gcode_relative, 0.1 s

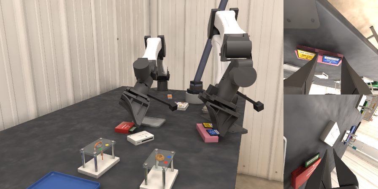R 380 306 38, 56 65 -52, -9 67 74, 12. L 151 416 29, 43 -12 -89, 24 97 -1, 55. Camera 568 998 303, -27 -94 -23, -96 28 -2

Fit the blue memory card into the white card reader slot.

G4 P0
